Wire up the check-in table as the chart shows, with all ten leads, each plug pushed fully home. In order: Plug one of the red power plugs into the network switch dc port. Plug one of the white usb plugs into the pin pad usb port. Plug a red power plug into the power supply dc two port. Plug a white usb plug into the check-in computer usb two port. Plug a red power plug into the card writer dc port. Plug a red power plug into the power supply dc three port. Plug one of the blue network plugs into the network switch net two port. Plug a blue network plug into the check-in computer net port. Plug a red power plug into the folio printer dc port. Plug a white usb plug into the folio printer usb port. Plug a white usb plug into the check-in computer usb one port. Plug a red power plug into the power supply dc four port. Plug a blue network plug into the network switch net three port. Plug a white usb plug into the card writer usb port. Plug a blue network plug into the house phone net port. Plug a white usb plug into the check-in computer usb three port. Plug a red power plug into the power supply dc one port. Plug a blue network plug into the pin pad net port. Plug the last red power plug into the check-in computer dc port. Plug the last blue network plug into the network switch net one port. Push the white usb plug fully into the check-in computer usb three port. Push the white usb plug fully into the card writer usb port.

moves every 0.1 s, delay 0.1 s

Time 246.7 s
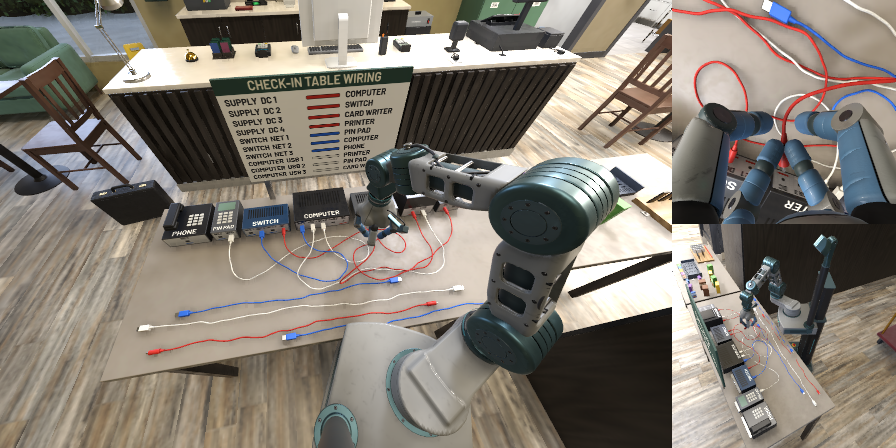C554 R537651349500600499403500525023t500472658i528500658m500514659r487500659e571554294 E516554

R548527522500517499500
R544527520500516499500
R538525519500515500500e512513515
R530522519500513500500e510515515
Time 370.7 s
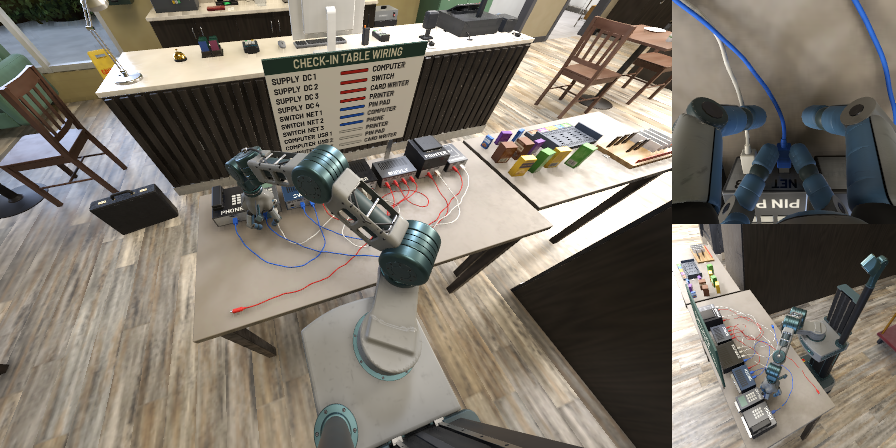C554 R437670379498600506412496547039t500463657i537500657m500521659r479500658e496581339 E483554

R499500502
Rt500512500i488500500
R499501503t500513500i488500500
Rt500511500i488500500
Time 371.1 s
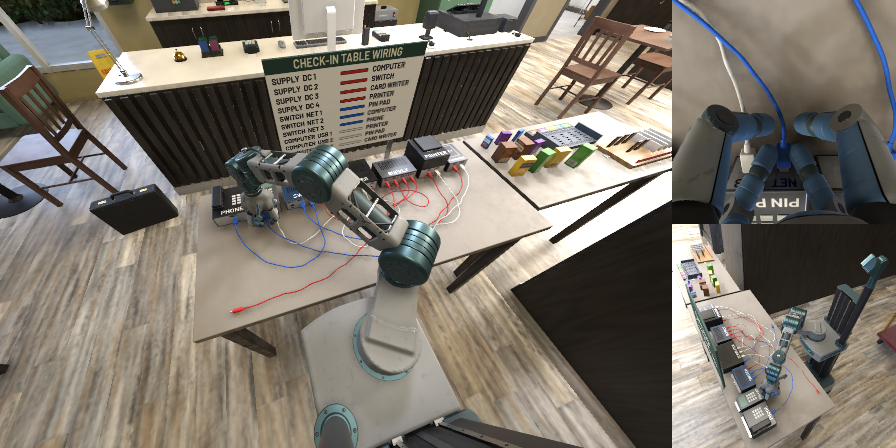C554 R436670379498600506412496547025t500478658i524500658m500521659r478500659e495581340 E483554

R499500502t500503498i494500497m500488495r512500495
Rt500506493i486500490m500476487r524500487
R499500503t500512489i478500483m500466478r534500479
Rt500514490i477500484m500463475r536500476
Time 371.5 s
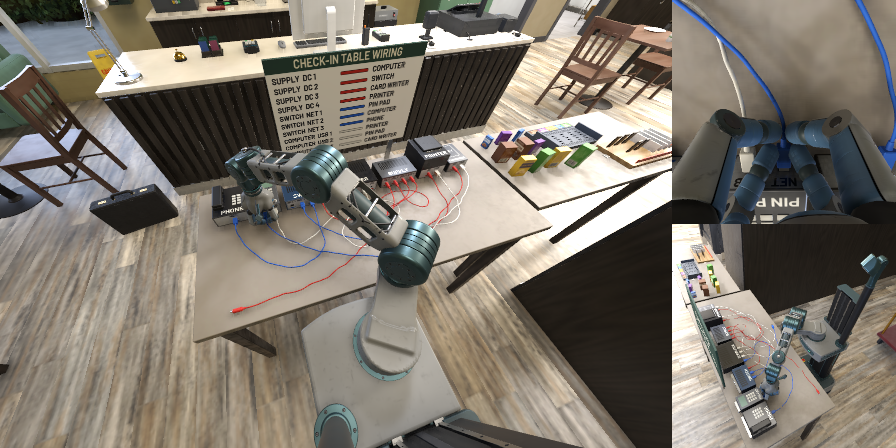C554 R436670379498600506412496547013t500488652i509500650m500520658r480500658e495581340 E483554

R499500503t500509494i485500489r536500476
R499500504501500500500t500503499i494500497m500470483r529500483
R499500505502500501500t500497502i503500501m500479489r521500489
R498500506502500501500t500491504i511500505m500488494r512500495
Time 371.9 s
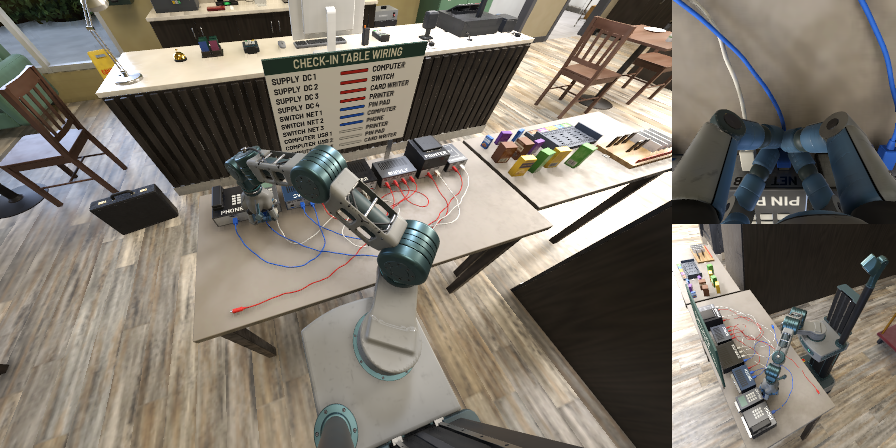C554 R436670380498600506412495547013t500488652i508500649m500520658r480500658e495581340 E483554

R498500507502500501500t500489505i515500506m500493497r506500497
R497500509503501501500t500495502i507500503m500487494r512500494
R497500509t500508496i489500494m500474486r525500486
R497500508502500501500t500518489i474500484m500463475r536500476
